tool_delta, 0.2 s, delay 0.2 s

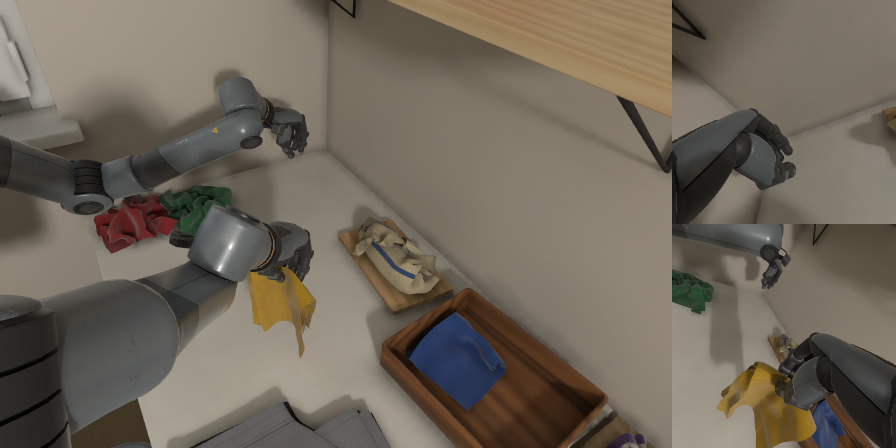R -72 536 519, 6 99 11, 42 -13 90, 0, tips 17 42 121, 24 57 124, 6 58 124, -13 53 121. L -83 561 948, 11 98 16, -57 20 -79, 10, tips 17 -34 123, 25 -60 124, 6 -60 125, -14 -61 121. Camera 740, 2 64 77, 100 -3 0

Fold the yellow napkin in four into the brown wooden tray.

R449488492498498516501t501513495i499491496m500495498r500501500 L500500500500500500501t500500500i500500500m500500500r500500500
